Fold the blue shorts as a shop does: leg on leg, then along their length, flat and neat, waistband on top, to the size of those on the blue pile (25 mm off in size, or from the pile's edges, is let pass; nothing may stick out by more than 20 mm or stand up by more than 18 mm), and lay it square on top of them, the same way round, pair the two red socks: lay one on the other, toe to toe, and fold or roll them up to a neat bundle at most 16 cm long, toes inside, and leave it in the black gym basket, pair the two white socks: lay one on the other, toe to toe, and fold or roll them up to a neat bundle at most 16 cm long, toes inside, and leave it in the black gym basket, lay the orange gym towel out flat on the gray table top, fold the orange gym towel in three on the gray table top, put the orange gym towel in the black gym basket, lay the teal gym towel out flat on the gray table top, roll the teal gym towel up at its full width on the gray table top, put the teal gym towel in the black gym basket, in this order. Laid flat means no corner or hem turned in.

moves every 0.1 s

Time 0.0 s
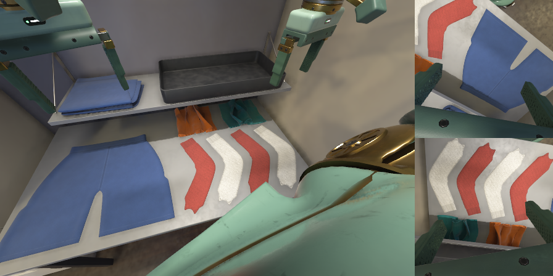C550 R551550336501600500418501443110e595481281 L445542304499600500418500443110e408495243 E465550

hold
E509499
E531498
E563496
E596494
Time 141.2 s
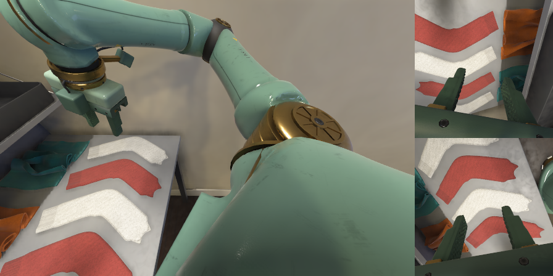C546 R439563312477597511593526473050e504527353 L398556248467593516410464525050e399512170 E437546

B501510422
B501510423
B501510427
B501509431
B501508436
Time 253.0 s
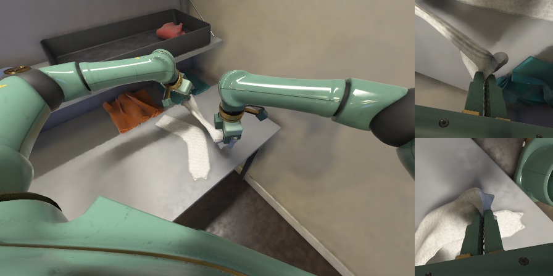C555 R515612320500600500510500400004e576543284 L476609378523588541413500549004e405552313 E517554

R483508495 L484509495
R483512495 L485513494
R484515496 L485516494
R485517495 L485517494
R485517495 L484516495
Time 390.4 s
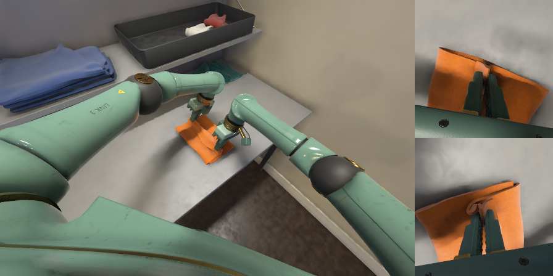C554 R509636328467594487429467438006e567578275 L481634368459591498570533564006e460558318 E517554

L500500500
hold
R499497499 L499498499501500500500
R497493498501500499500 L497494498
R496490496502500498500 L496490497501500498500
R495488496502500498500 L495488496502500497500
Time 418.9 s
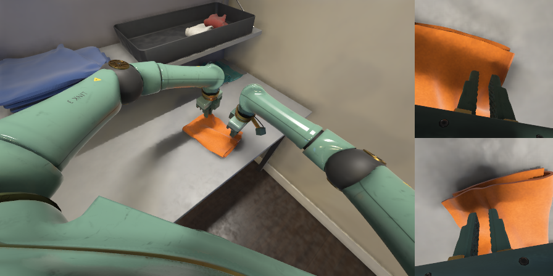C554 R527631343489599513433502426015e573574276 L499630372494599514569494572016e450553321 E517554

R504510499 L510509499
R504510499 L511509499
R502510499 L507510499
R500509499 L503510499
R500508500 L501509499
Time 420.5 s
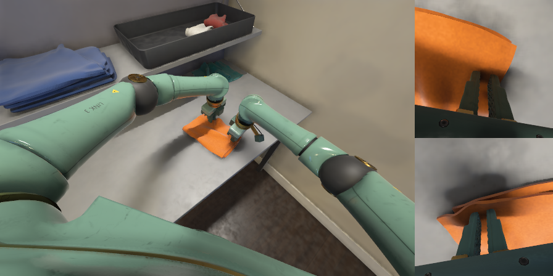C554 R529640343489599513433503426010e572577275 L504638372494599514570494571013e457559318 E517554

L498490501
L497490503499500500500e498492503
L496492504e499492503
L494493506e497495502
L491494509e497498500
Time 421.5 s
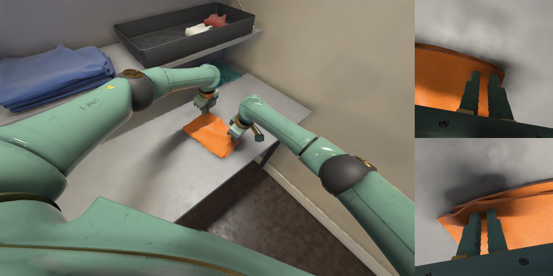C554 R529640343489599513433503426010e572577275 L495634380494599513570495572013e455557319 E517554

L497507504
L499509501
L499510501
L499509501
L500508500
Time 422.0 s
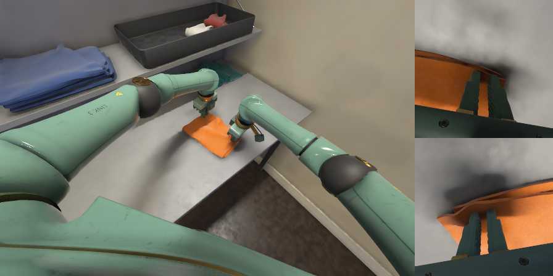C554 R529640343489599513433503426010e572577275 L495639381494599513570495572013e459560317 E517554

L500505500
hold
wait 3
L499502501
L498502502
L497502503
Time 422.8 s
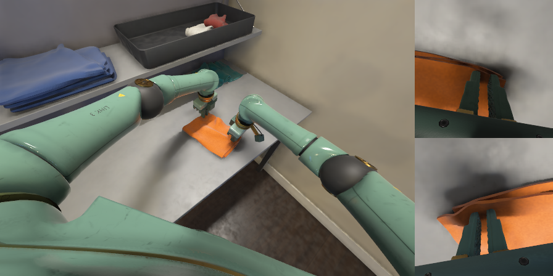C554 R529640343489598513433503426010e572577275 L495639381494599513570495572013e461561317 E517554

L496502504
L496502503
L496502503
L496502503
L497502502
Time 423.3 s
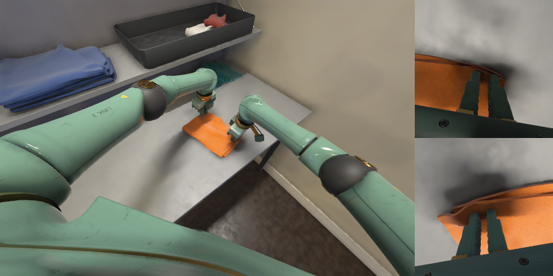C554 R529640343489598513433503426010e572577275 L493639383494599513570495572013e462562316 E517554

hold
hold
hold
R500497500 L498498501
R500493500500500500503 L498493501500500500504
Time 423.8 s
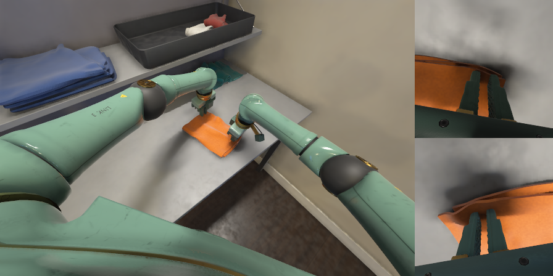C554 R529639343489598513433503426010e572577275 L493638383494599513570495572013e462561316 E517554

R500491499 L499490500
R500489499500500499507 L499488499501499501510
R499486498499500499500 L498487496
R497485497499499499510e502490505 L497486493500499501508
R495485496499499499500 L496485489500499501500
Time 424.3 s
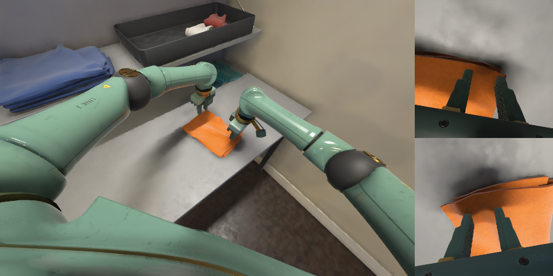C555 R528633342490599512434503425030e574574276 L492632381493599513569495573032e453557320 E517554

R493484493498499498509 L494486485500498501508
R491484492498499498500 L493487483500498501500e474483505
R489485491498499499510 L492487481500498501509
R489488491498499499500 L491490480500498501500
R489491491498499498508 L490492480500499501507
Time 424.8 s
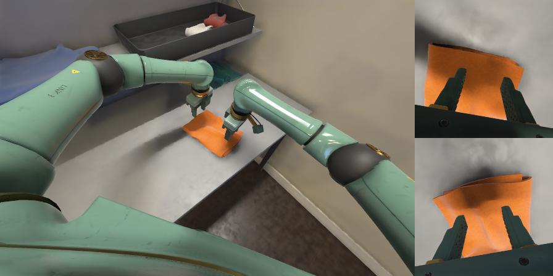C554 R522625338493599509435502424057e573570278 L488625371490598515566495575056e439548322 E517554

R488494491 L490494482499499501500
R488496491500500500506 L490496484499499501507
R488497492500500500500 L491497485
R488498492500500500505 L492497486499500500505
R488498493 L491498487
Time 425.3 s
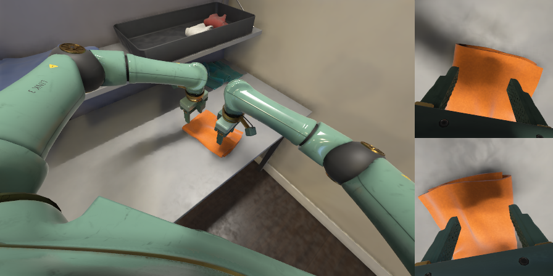C554 R516623333494599509435502424068e571570279 L483623363490598514566496575068e430545322 E517554

R490499493500500500504 L491499488500500500504
R491499494 L493499489
R491499495 L494499491
R494499497 L496499495
hold
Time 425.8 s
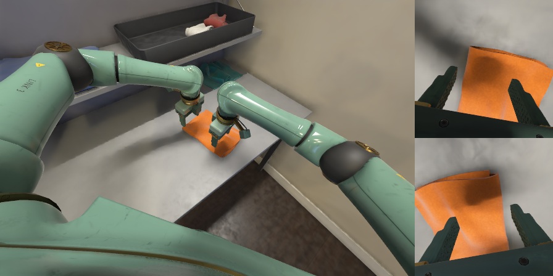C554 R512623331494599509435502424072e569570279 L479623359490598515566496575072e424544321 E517554

hold
R501500499
hold
hold
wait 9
R502504502499500500497 L503504502499500500497
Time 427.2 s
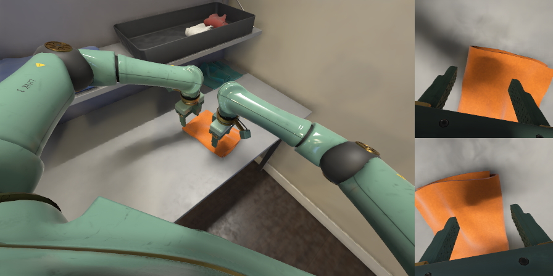C554 R512623331494599509435502424072e569570279 L479623359489598514566496575072e424544321 E517554

R504510504499501501500 L507509504498501500493
R504515505499502501500 L508513504497501500500
R504518504499502501495 L507515503497501500500
R502519502 L504517502
R501519500 L502517501
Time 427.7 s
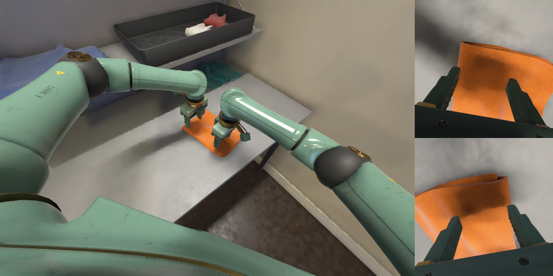C554 R514631333492600506433500426064e567574277 L483631361489599510567500574065e431549322 E517554

R500517499 L501515501
R500513500 L501513500500501500500
R500507500 L500507500
hold
hold
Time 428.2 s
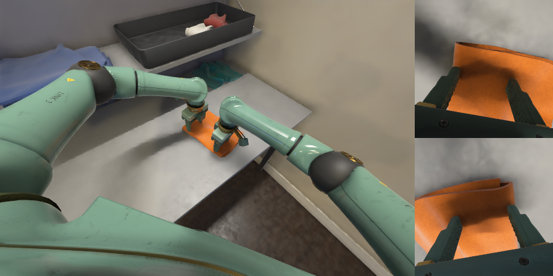C554 R514637333492599507433500425064e566576276 L483636361489599510567500574065e432553321 E517554

L500499499
R500500500 L500500499
R500504500 L500503500
R500507499 L500507500
R500509499 L500509499
R500509499 L500508499500500500497
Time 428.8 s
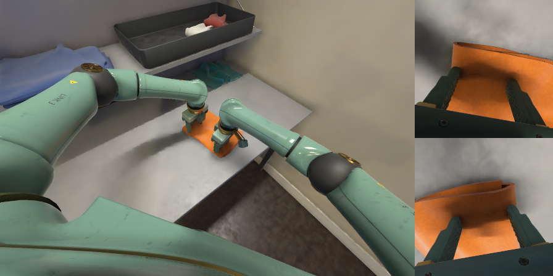C554 R514640333492599507433500425064e565577276 L483639361489599510567500574065e433555321 E517554

R500507499 L500506499
hold
R500503499 L499503499
R500503499499501500493 L500503499499500500496
R501503500 L500503500
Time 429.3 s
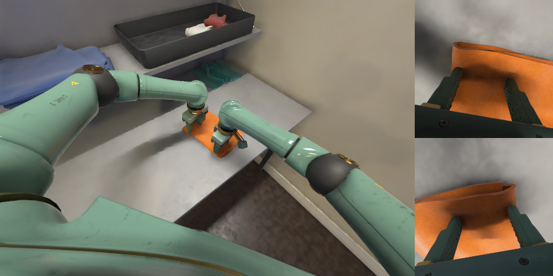C554 R514641334493599507433501426060e565578276 L483640362490599510567500574059e433555321 E517554

R501503501500500501490 L501503501500500500494
R502503501500500501495
R502503500499500500497 L501502501500500500495
R502503501499500500500 L502503502
R502503502499500500493 L502503502500500500495
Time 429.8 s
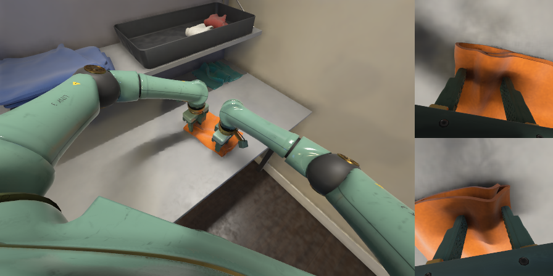C554 R514641334492599508433501426048e565577276 L484640362490599510567499574048e434555321 E517554

R503503502
R502503501500500500496 L501503501500500500494
R503503501 L501503502
R502502501499500501494 L501503502499500500495
R503503502 L502503502
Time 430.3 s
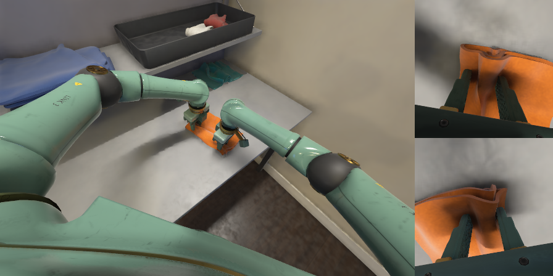C554 R515641335492599507433500426034e565577276 L485639363490599510567499574034e435556321 E517554

R502503501500500500495 L501503502500500500494
R503503502 L501503502
R502503501499500500494 L501503502500500501494
R503503502 L502503502
R503503502499500500493 L501503502500500500492
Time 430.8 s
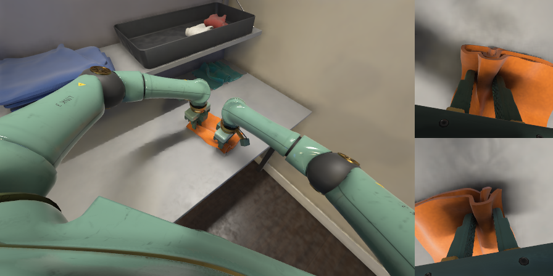C554 R516641336492599507433500425025e565577276 L486639364490599510567500574026e437556321 E517554

L501503502
R502503501500500500492 L501503502500499500490
R503504502 L501503503500499500490
R503504502500500499491 L501503503
R503503502500500499491 L501503503
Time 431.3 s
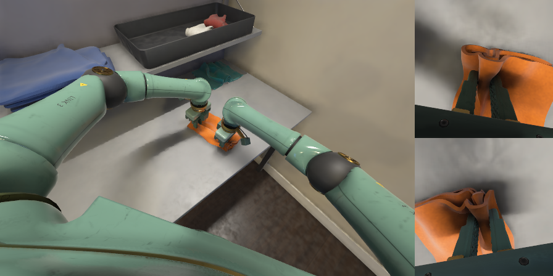C554 R517641337492599508433500425016e565577277 L486639365490599509567500574018e438556321 E517554

R504503502 L501503503501500500491
R504504502 L502503503
R504504502
hold
R503503501 L500503502500500500500
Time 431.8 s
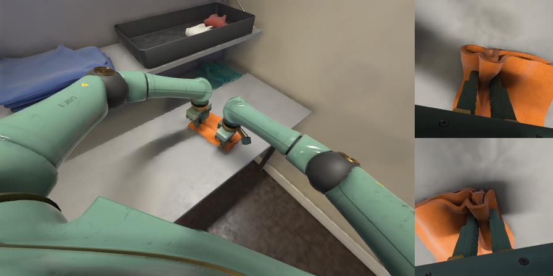C554 R517641338492599508433500425016e565577277 L487639365490599510567499574017e439556321 E517554

hold
hold
hold
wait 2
R502499501 L500498502
R503494501500501499500 L501493502501500499500
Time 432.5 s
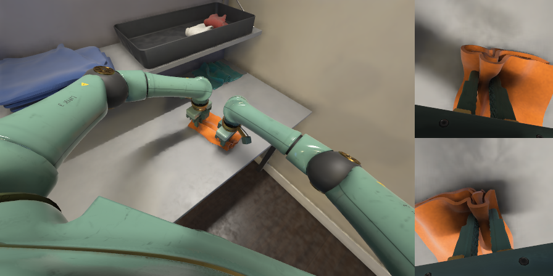C554 R518640338492599508433500425015e565576277 L487638366490599510567499574016e439556321 E517554

R503489502501501499500 L501490503
R503485502502501499500 L502487503501501498500
R504483502502501498500 L503484503502501497500
R504482503502501498500 L504482504502500497500
R506481505503500496500 L506481505503500496500
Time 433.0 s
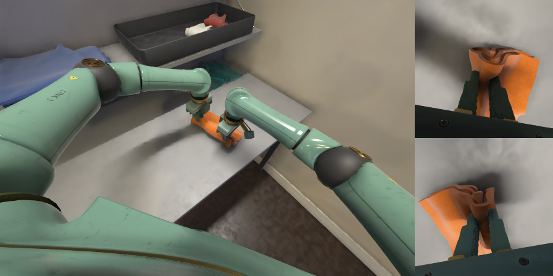C554 R520631340495599512432505427015e568573278 L489630367495599513568494574015e436552322 E517554

R508481506503500495500 L507480505503500495500
R509480505503500494500 L508479505504500494500
R509479505504500494500 L508479504504500494500
R508478502504500494500 L507479502504499495500
R506478499503499495500 L505478500503499495500
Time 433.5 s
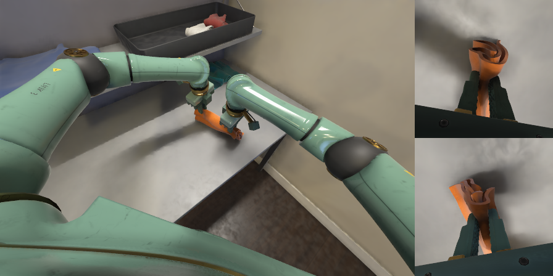C555 R524620342506598519433518427015e571567280 L493619369505598520566482573015e431547322 E517554

R505479498503499495500 L504479498503499496500
R505479498503499495500 L503479498503499496500
R505480498503498496500 L504480498503499496500e491488499
R504482498502498497500 L503482497503498496500e492488499
R504483498502499497500 L502483496502498497500
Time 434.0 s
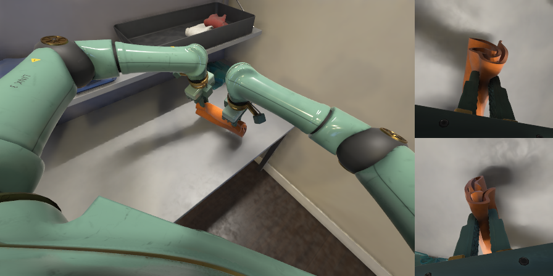C554 R527609341512596524437526427014e574562281 L495608368512596525562473574015e426542322 E517554

R504484498502499496500 L501485495502499497500
R504487498 L501487496502499497500
R503489498501500498500 L501489496
R502493498 L501493498501500499500
L500497499
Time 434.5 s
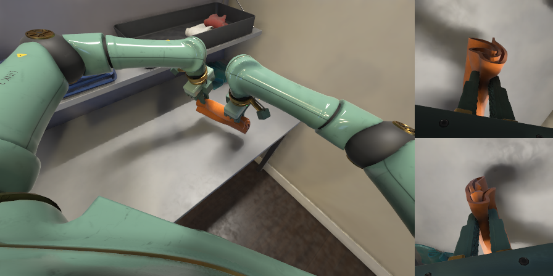C554 R528604341515595526439530427014e576558282 L496603367515595527561469573015e423539321 E517554

hold
hold
hold
hold
hold
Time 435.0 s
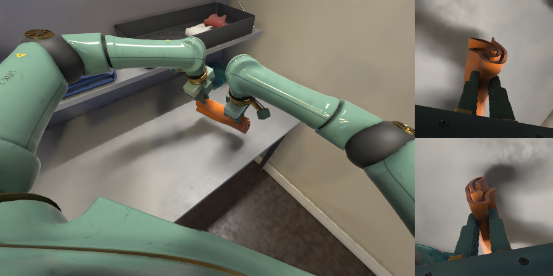C554 R528604341515595526439530427014e576558282 L496603366515595527561469573015e423539321 E517554

hold
hold
hold
hold
hold
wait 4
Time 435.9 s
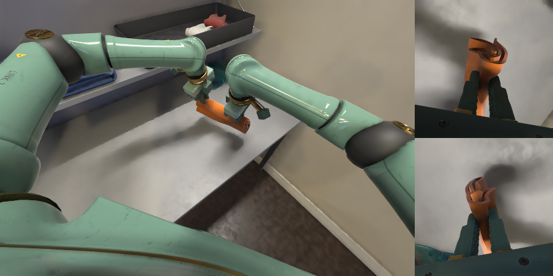C554 R528604341515595526439530427014e576558282 L496603366515595527561469573015e423539321 E517554

hold
hold
hold
hold
R500498499500499499500 L500498499
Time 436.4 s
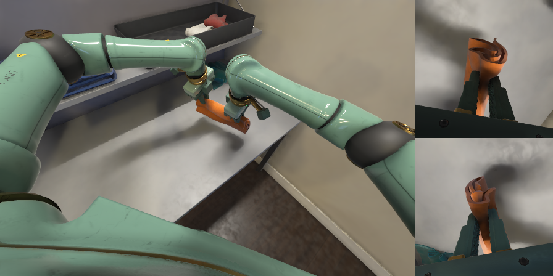C554 R528604341515595526439530427014e576558282 L496603366515595527561469573015e423539321 E517554

R501493497501498498500 L501493496501499499500
R502486493502498498500 L501486492501498498500
R504481491502498498500 L502481488502497498500
R505479490502497497500 L502479487502497498500
R505477490502497497500 L502477487502497497500
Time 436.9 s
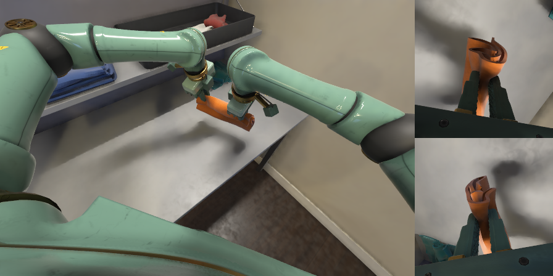C554 R530595337518593531444536425014e580554282 L497594361517593531556465575015e420535320 E517554

R505475489502497497500 L503475486502497497500
R506472488502496496500 L504473484502496497500
R507470488502496496500 L505471483502496496500
R508469489502496496500 L505469483503496496500
R509468489503495496500 L505468483503496496500
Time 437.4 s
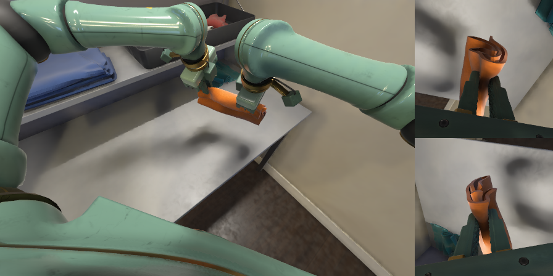C554 R534579331521590537452543423014e586541281 L499578353521590537548457577015e416527318 E517554

R510467490503495496500e510477496 L506467484503495497500
R510466491503495497500e510478495 L507466484503495498500
R511465491503495497500e512477493 L507465484503495498500
R511465491503495498500 L507465483503495498490
R510466492503495498500 L507466484503494499500e509471493
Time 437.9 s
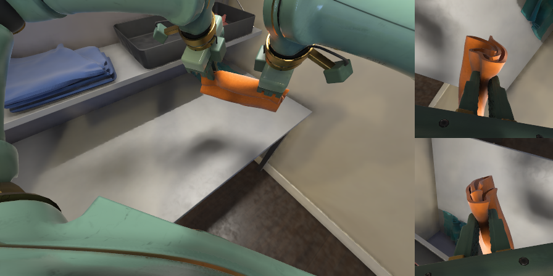C554 R539560326521587545462550422014e593529277 L503559344521587545538451578013e418514316 E517554

R510468492503495498500 L507468485503495499493e510472492
R510468492503495499500 L507468486503495499493e509474491
R510469493502495499500 L507469487503495499493e510474490
R510471493502495498500 L507471488503495499500e510476490
R509473494503496498500 L507473489502496499500
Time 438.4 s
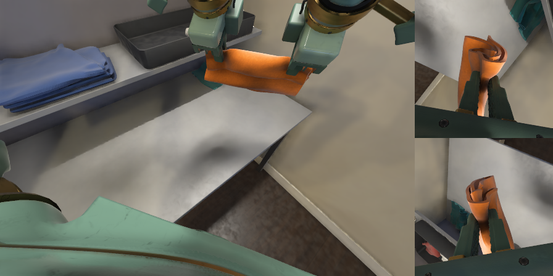C554 R545543322519584551471555421014e598519272 L507543337518584551530446578013e423499311 E517554

R508475495503497499500 L507475490502496499500
R508478495502497499500 L506477491502496498500
R507480495501497499500 L505480492502497499500
R505484496501497499500 L504483493502497499500
R503491498 L503490496
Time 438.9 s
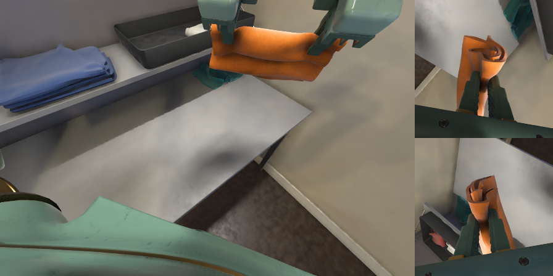C554 R548533320517582555476557422014e602514267 L510532332517582555524443578013e428491306 E517554

hold
hold
R499499500
hold
hold
hold
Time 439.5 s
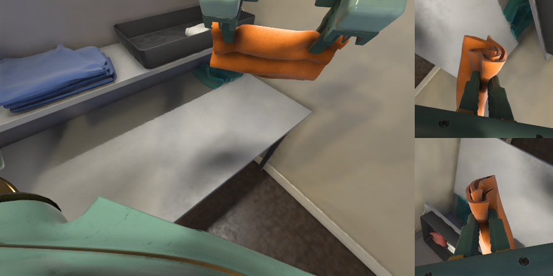C554 R548533320517582555476557422014e602513267 L510532332517582555524443578013e428490306 E517554

hold
B500500501
B502498504
B504495508
B506493513
B509490518
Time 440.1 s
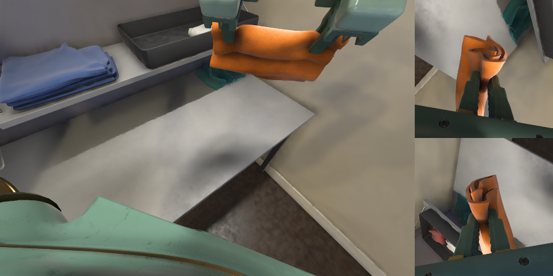C554 R548533320517582555476557422014e602513266 L510532332517582555524443578013e428490306 E517554

B512488523
B514486527
B515483531
L500499500 B517481535
B520479538
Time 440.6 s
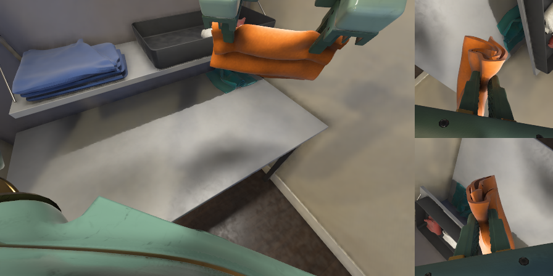C554 R548533320517582555476557422014e601513265 L510532332517582555524443578013e428490306 E517554

B522478541
B523477544
B524474548
R500499499501500500490 B526473550
B527473552
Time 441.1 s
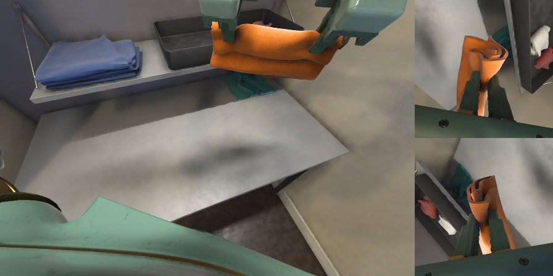C554 R548532320517581555476558422013e601513264 L510531332517582555524443578012e428490306 E517554

B527472553
R499500500499500499494 B528471554
B529471555
R500500500500500500500 B529471555
B528471555
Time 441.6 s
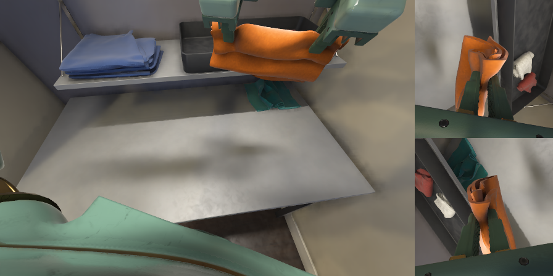C554 R548533320518582555476558422013e601513264 L510532332517582555524443578012e428490306 E517554

B528471554
B528472553
B527473552
B526473550
B524474548
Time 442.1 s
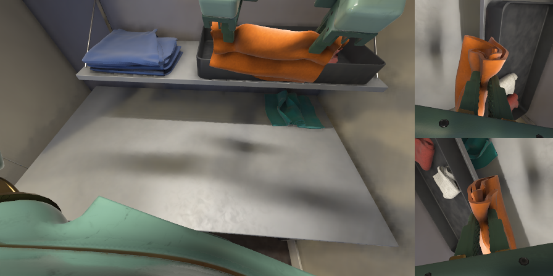C555 R548533320518582555476558422013e601513264 L510532332517582555524443578012e428490306 E517554

B523476545
B522477542
B520479539
B518481535
B516483532
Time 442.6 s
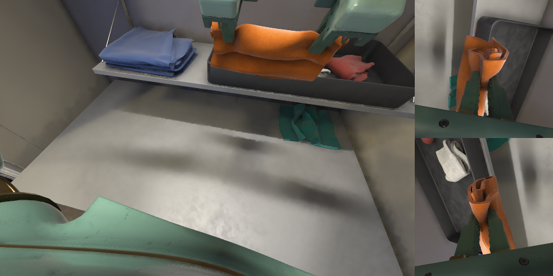C555 R548533320518582555476558422013e601513265 L510532332517582555524443578012e428490306 E517554

B514485528
B512487523
R500499499 B510490519
B507492515
B504495509
